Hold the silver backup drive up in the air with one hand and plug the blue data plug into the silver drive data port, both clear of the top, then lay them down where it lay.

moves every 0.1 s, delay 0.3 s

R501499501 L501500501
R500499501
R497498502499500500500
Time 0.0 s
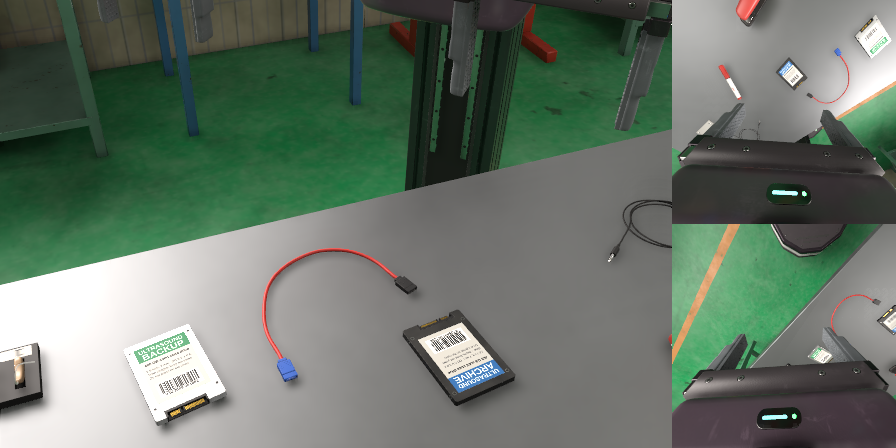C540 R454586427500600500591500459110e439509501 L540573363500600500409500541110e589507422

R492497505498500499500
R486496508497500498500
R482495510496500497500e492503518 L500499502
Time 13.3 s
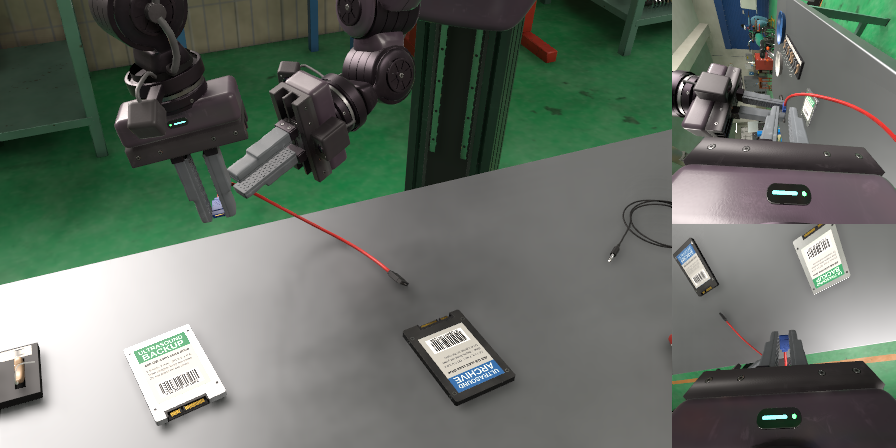C540 R473618388522597494403521487013e443536466 L476616397430524432519597514013e549525423

L497501498e500500500
L492502494e500501499
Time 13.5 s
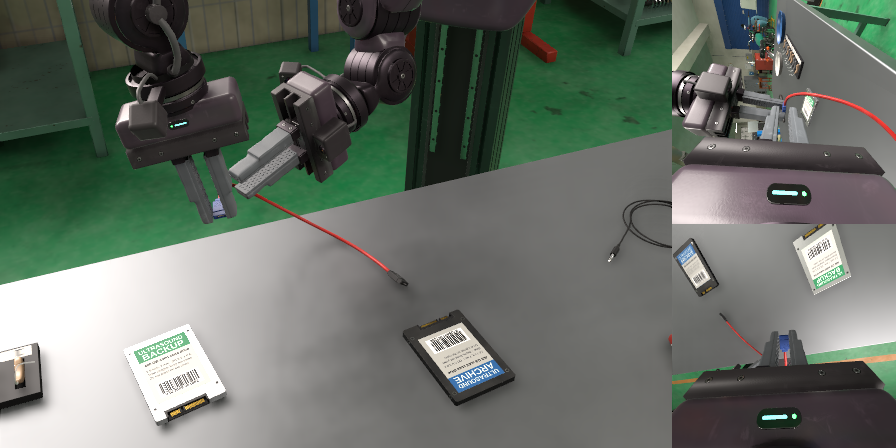C540 R473618387522597494403521487013e443536465 L476616397430524432519597514013e549525423

L492503492e500501499
L493502493e499501500
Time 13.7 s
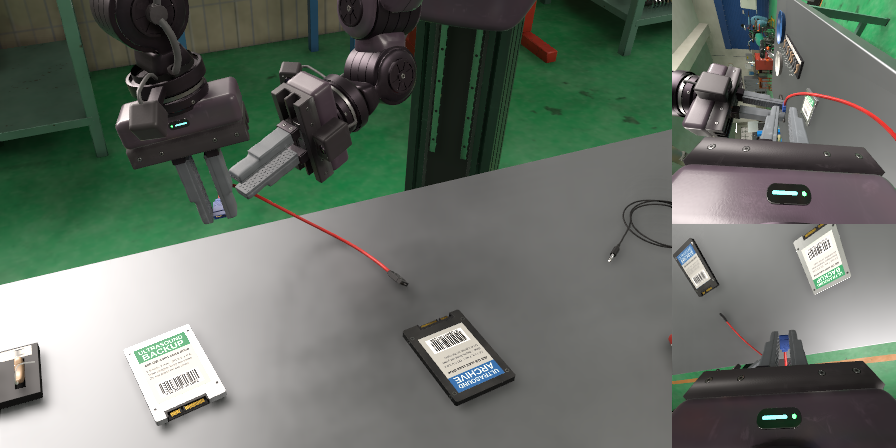C540 R473618387522597494403521487013e443536465 L476616397430524432519597514013e549525423

L494502495e499501500
L495501496e499501500
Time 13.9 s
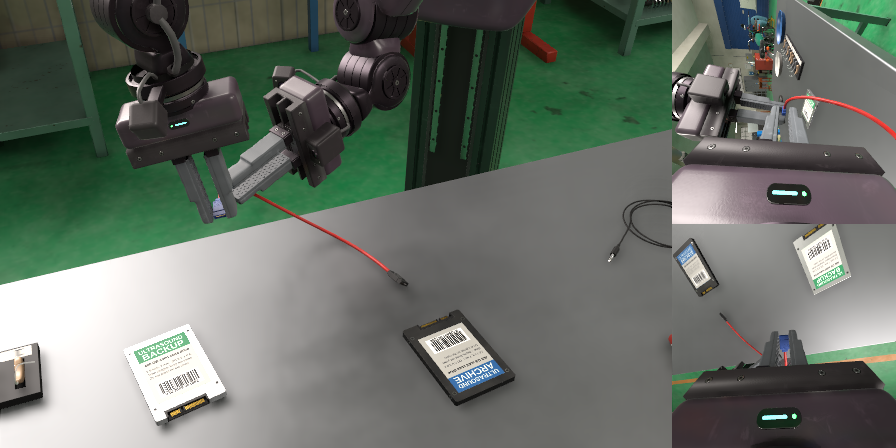C540 R473618387522597494403521487013e443536465 L474617395430523432519597514013e549526422

L498500497e499500501
hold
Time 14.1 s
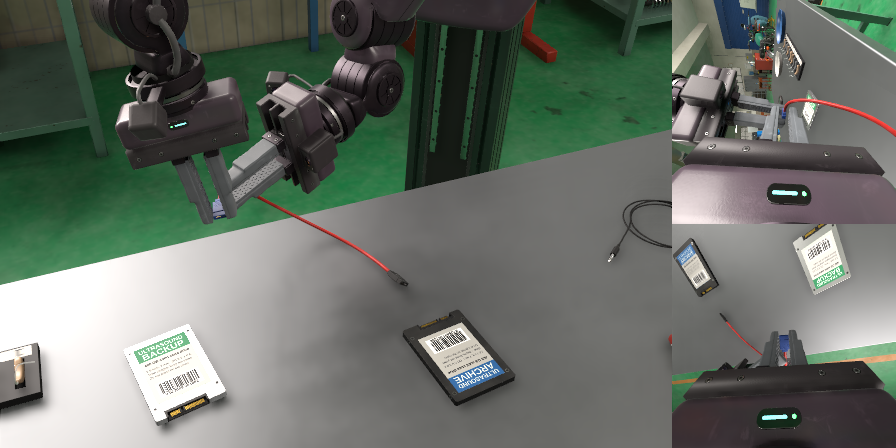C540 R473618387522597494403521487013e443536465 L472617393430523432519597514013e549527421

L501499501
L501499502500500499487
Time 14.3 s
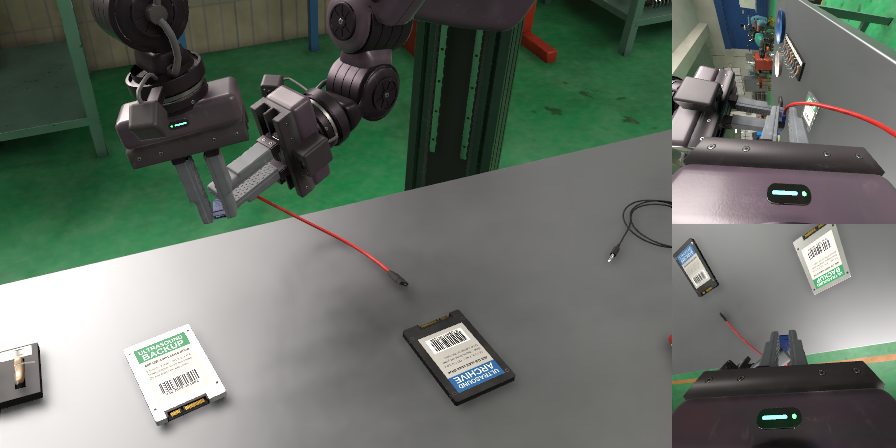C540 R473618387522597494403521487013e443536465 L471618392430524432519597514013e550527421

hold
hold
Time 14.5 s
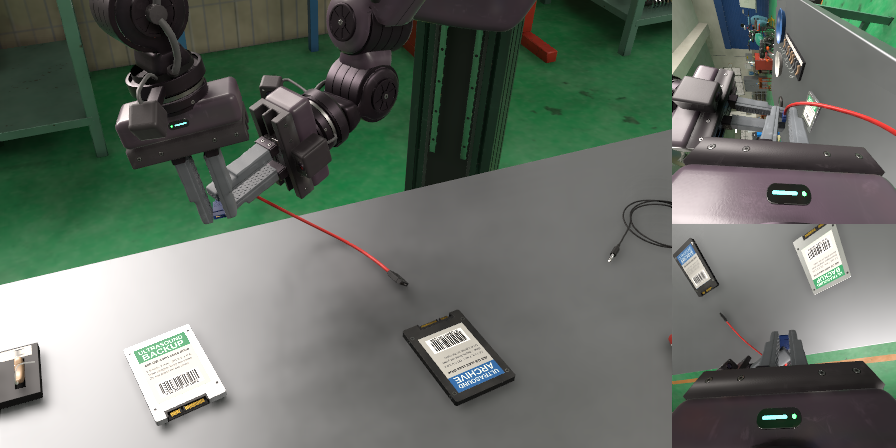C540 R473618387522597494403521487013e443536466 L471618392430524432519597514013e550527421

hold
L501499500500500501500
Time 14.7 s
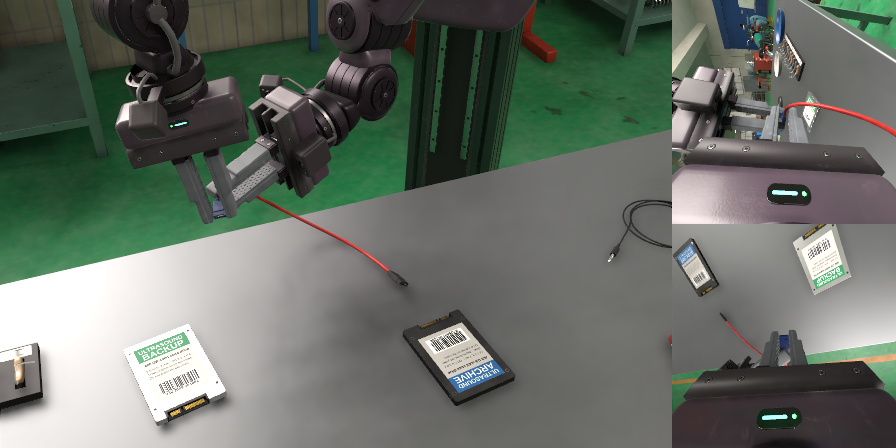C540 R473618387522597494403521487013e443536466 L471618392430524432520597514013e550527421

hold
hold
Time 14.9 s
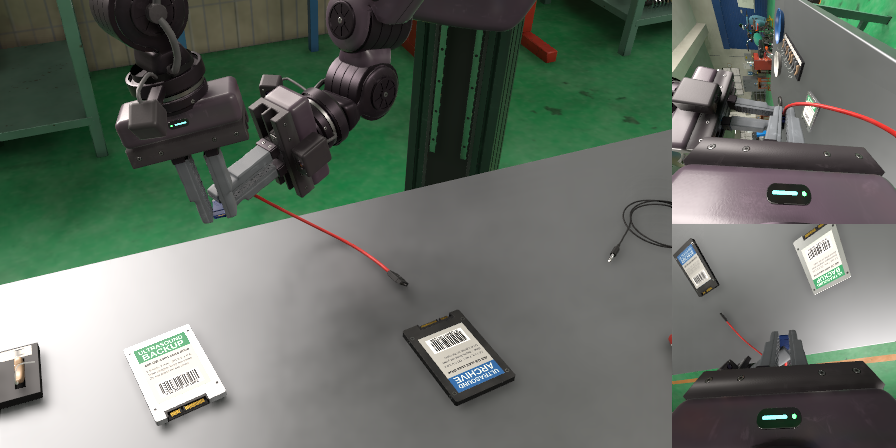C540 R473618387522597494403521487013e443536466 L471618392430524432520597514006e550527421

L501499501
hold
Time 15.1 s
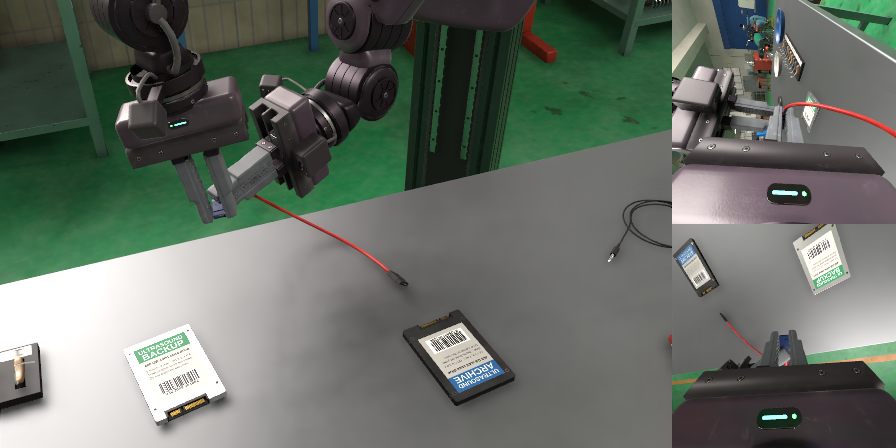C540 R473618387522597494403521487013e443536466 L471618392430524433520597514005e550527421

hold
R501499501500500500515
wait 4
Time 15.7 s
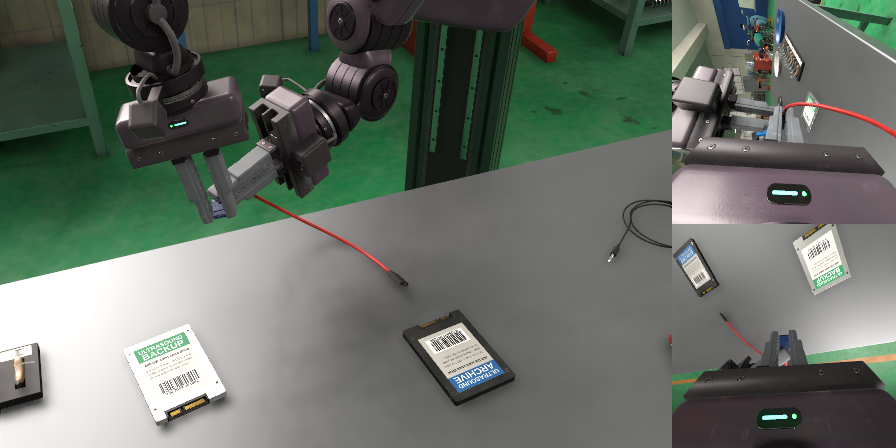C540 R473618387522597494403521487013e443536466 L471618392430524432520597514005e550527421

hold
R502498496500500500540
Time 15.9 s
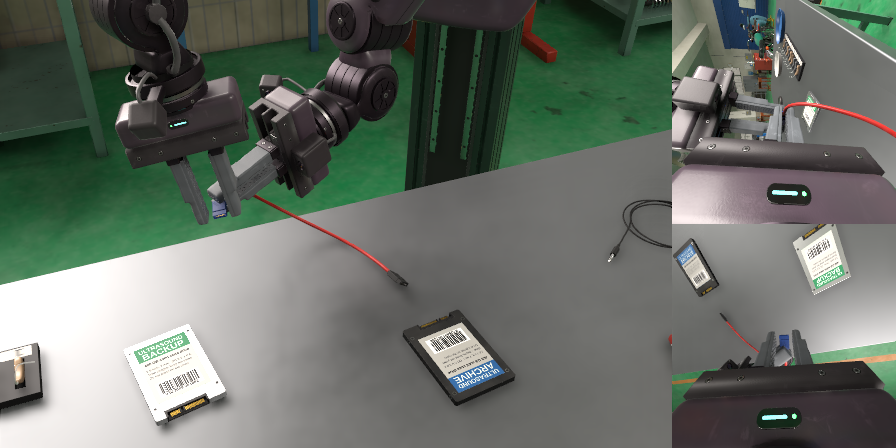C540 R473618387522597494403521487029e443536466 L471618392430524432520597514005e550527421

R503495486500500500540
R501496476499498501540
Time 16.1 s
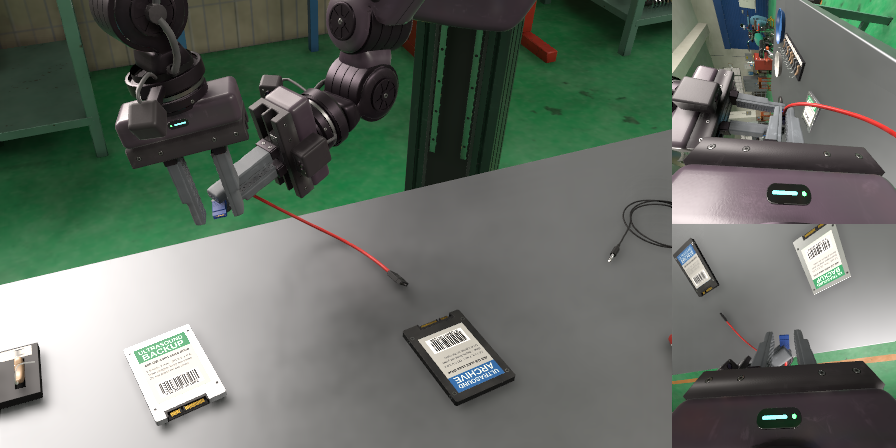C540 R473618387522597494403521487028e443536466 L471618392430524432520597514005e550527421

R498501467497496502539
R493509461495492504500
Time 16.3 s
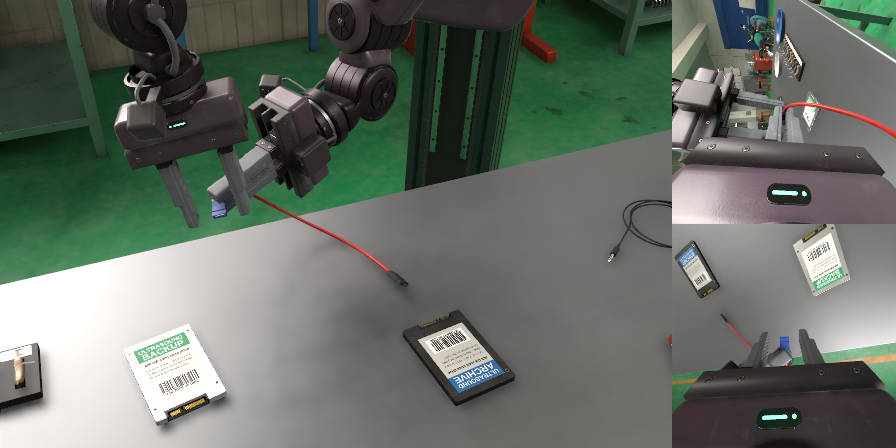C540 R473618386522597494403521487049e444536465 L471618392430524432520597514005e550527421

R487518460492486506500
R484525464489483507500
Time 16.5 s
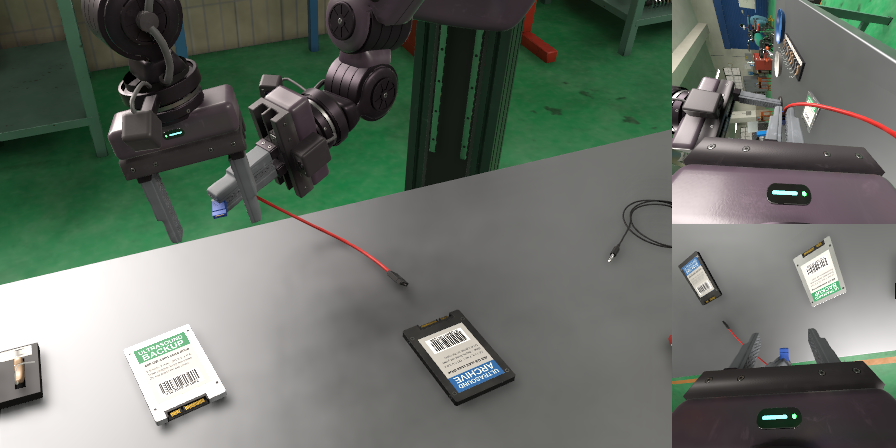C540 R473617380521597493403520484068e448536461 L471618392430524432520597514005e550527421

R482528473488483507500
R483526482490485506500
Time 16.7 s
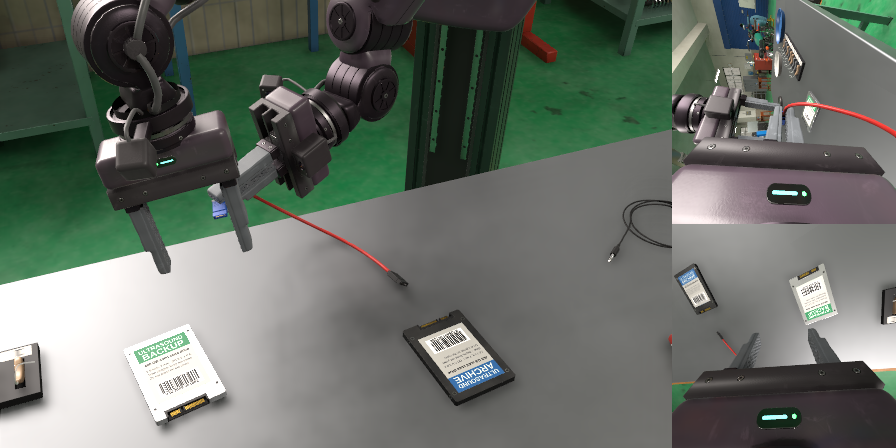C540 R471620370519598491404516476075e456539455 L471618392430524432520597514005e550527421

R487520490492489504500
R493512496495494502500
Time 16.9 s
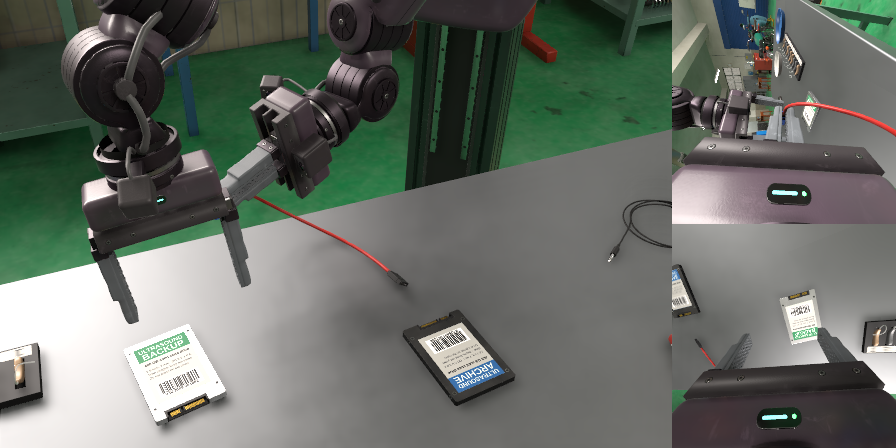C540 R467626363516598485408509463096e461544451 L471618392430524432520597514005e550527421

R497504499498498501500e501510497
Re503508497
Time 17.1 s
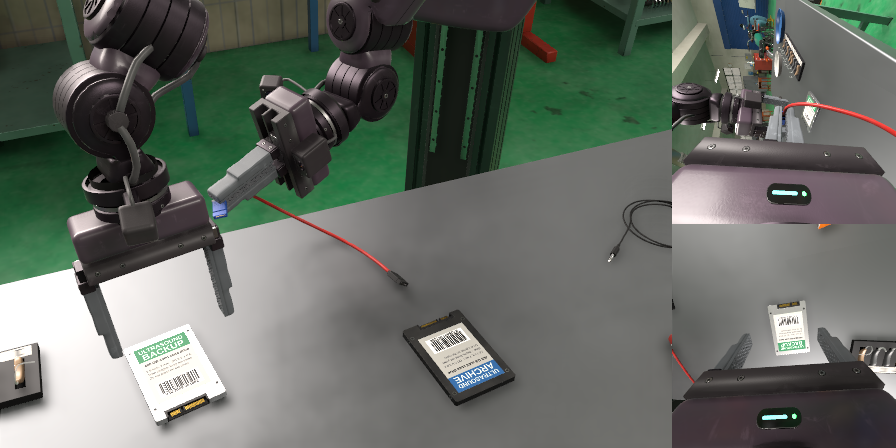C540 R463632359514597481412503453096e462547450 L471618392430524433520597514005e550527421

hold
hold
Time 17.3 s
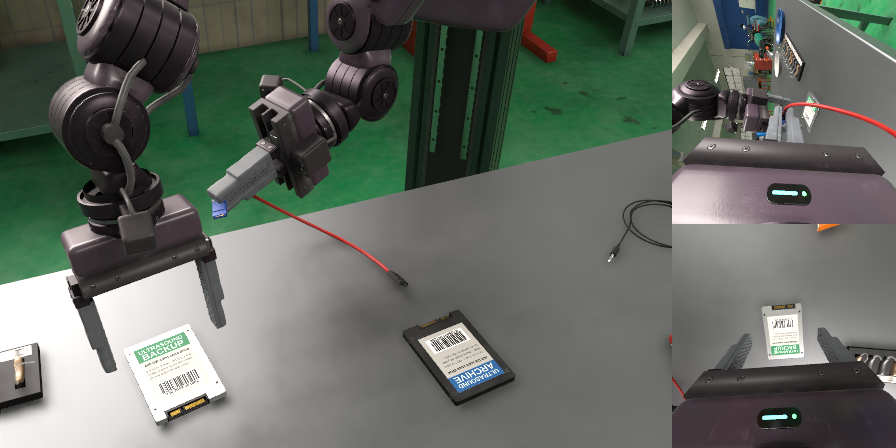C540 R462634358514597478414501449096e460549450 L471618392430524432520597514005e550527421

hold
hold
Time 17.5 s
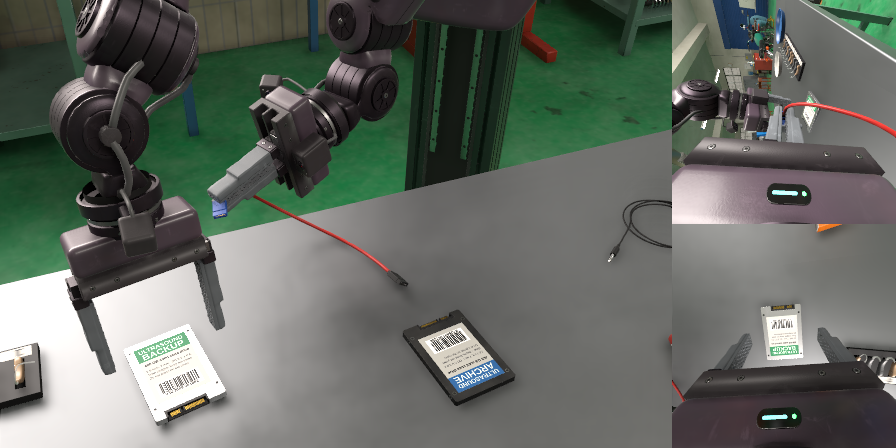C540 R462634358513597478414500449096e461550450 L471618392430524432520597514005e550527421

hold
R501499503
hold
R501499503
hold
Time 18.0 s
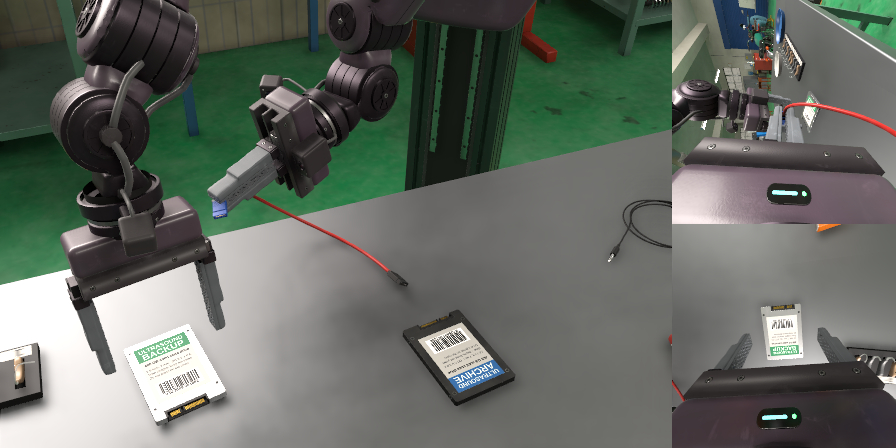C540 R462634358513597478414500449096e461550450 L471618392430524432520597514005e550527421

hold
R502508502499500500500
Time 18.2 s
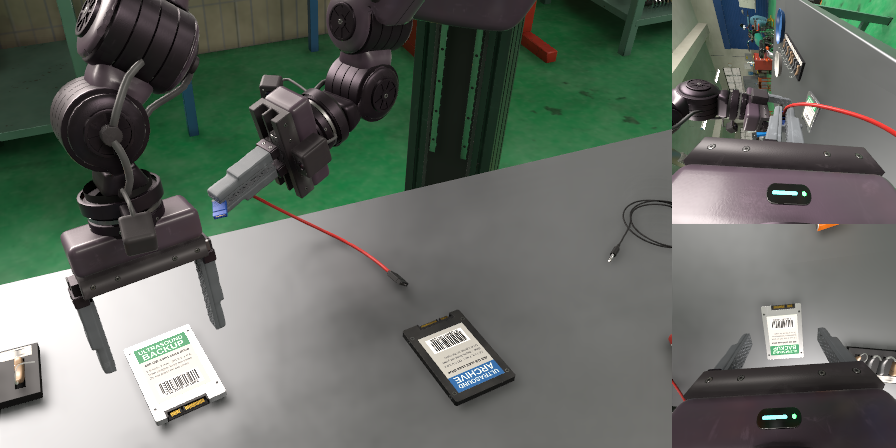C540 R462634358513597478414500449096e460550450 L471618392430524432520597514005e550527421

R502517502498500500500
R502520502
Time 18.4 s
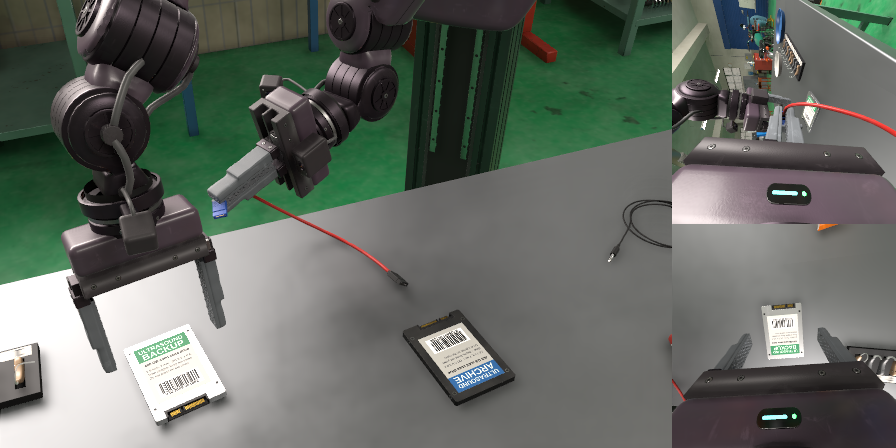C540 R462634358513597478414501449096e460550450 L471618392430524432520597514005e550527421

R501517501
R502514502
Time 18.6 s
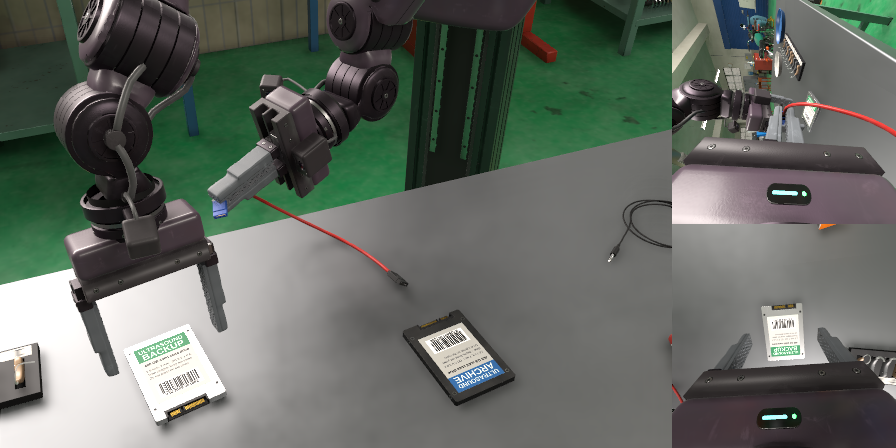C540 R462636358513596477414500449096e460550450 L471618392430524432520597514005e550527421

R502511502
R501505502
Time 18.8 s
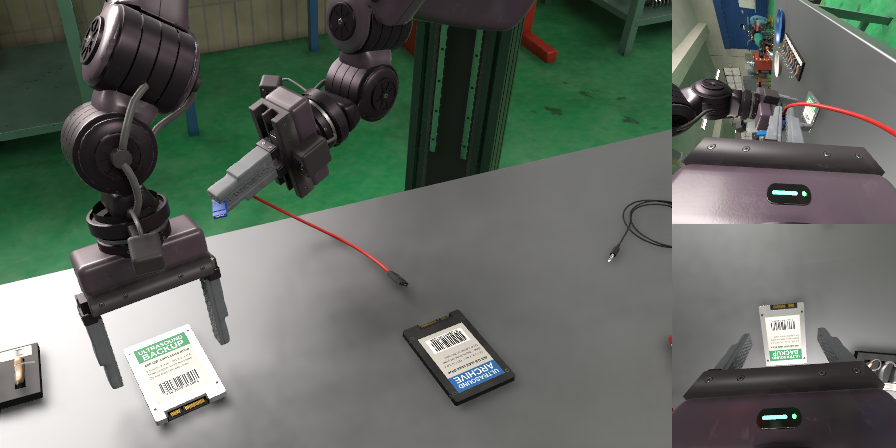C540 R463641358514596477414500450096e459553450 L471618392430524432520597514005e550527421

R500501502
hold
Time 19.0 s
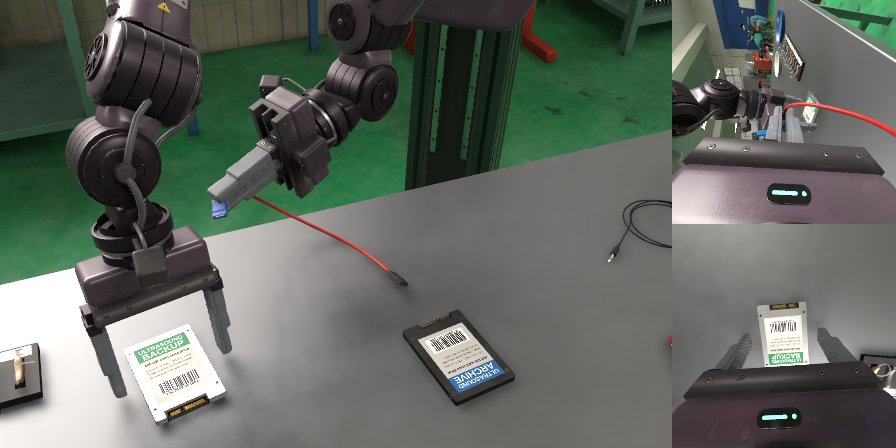C540 R463644358514596477414500449096e459555450 L471618392430524432520597514005e550527421

R501499502500500499460
R501499501500500499460
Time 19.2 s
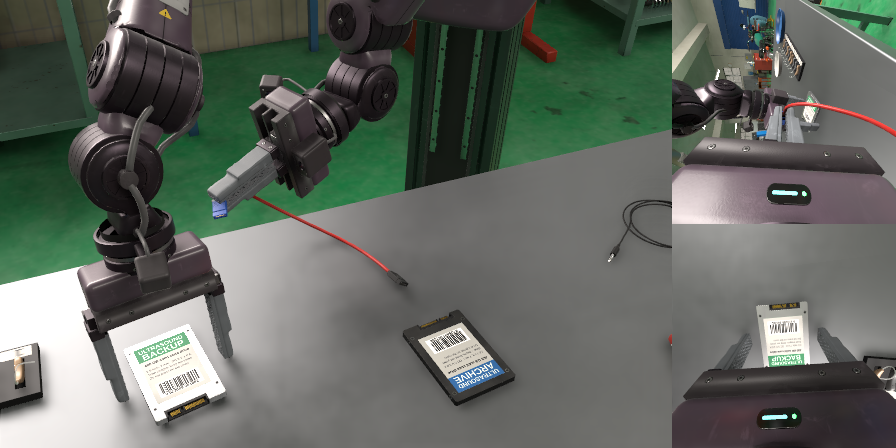C540 R463645358514596477414500449096e459556450 L471618392430524432520597514005e550527421

R501499501500500500460
R501499502500500501460
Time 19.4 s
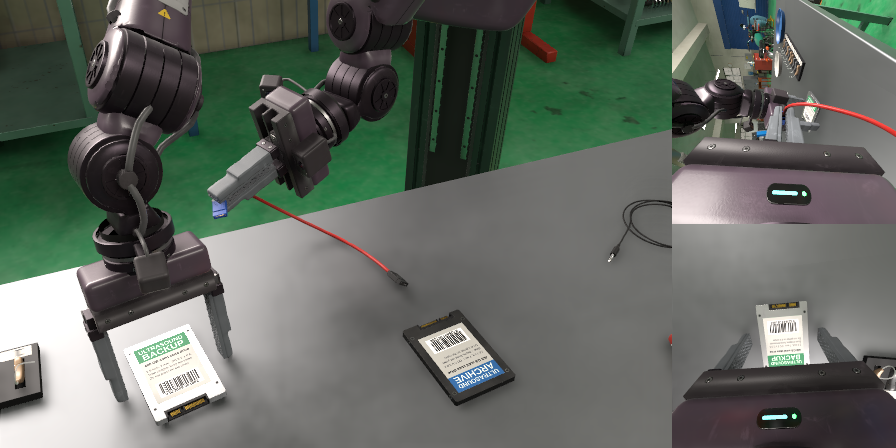C540 R463645358514596476414500449096e459556450 L471618392430524432520597514005e550527421

R501499502500500501460
R500499502500500500490
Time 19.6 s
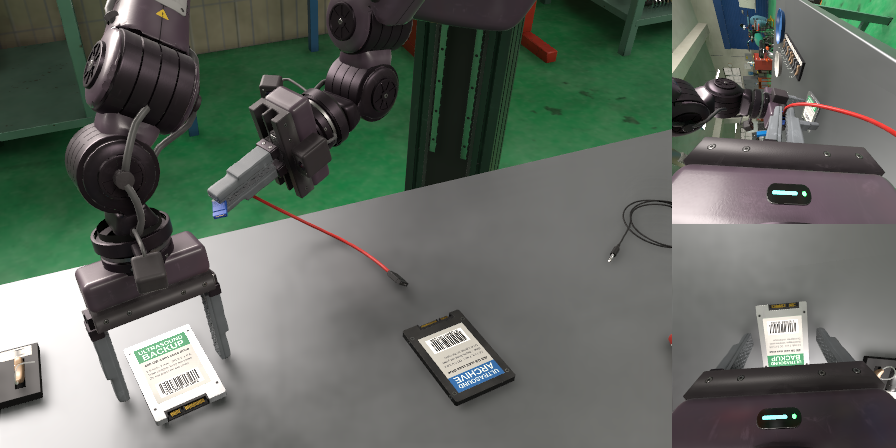C540 R463645358514596477414501449085e459556450 L471618392430524432520597514005e550527421

R500499502500500500490
R501499502500500500490
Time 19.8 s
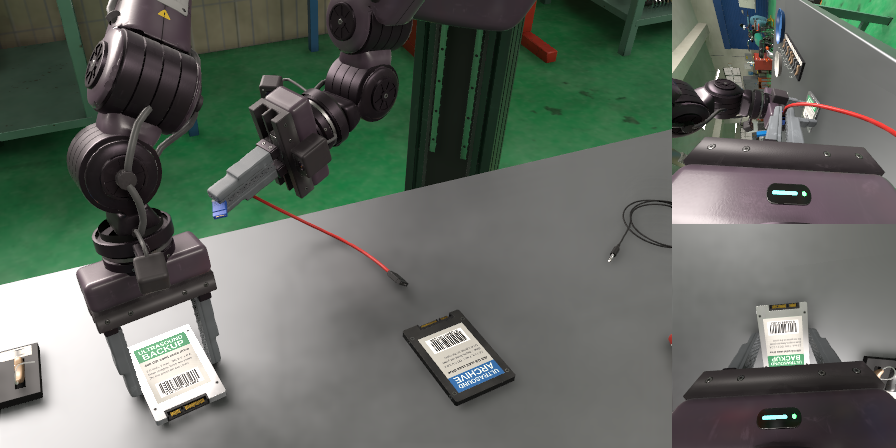C540 R463645358514596477414500449070e459556450 L471618392430524432520597514005e550527421

hold
R501499502
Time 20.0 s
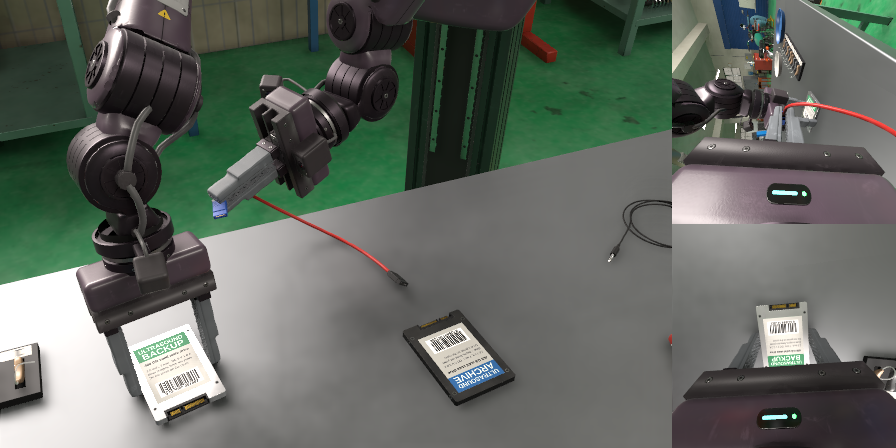C540 R463645358514596477414500449069e459556450 L471618392430524432520597514005e550527421

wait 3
R501489502 L503499501495501496500e500501500
R501479503500499500500 L504500500490502491500e501502498
R500473508500496500500 L505500501485504487500e503504495
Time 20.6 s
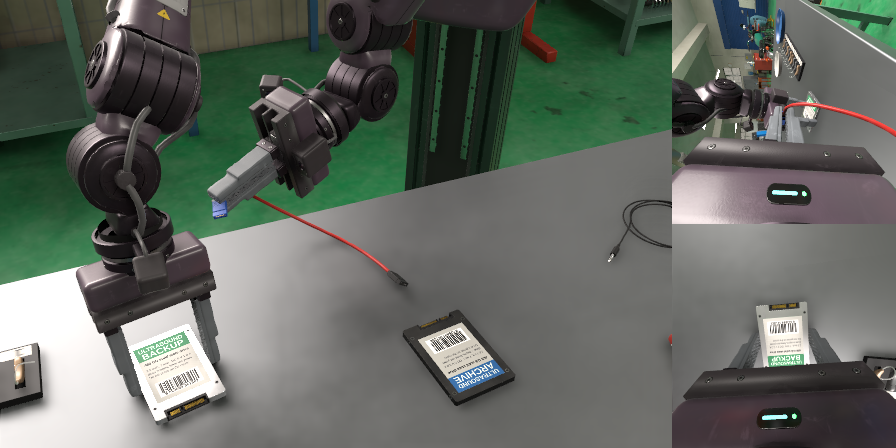C540 R463645358514596477414500449069e459556450 L471618392430524432520597514005e550527421

R501474514501492500500 L506499501482505484500e504505493
R500479519502489499500 L507500500479505482500e504505493
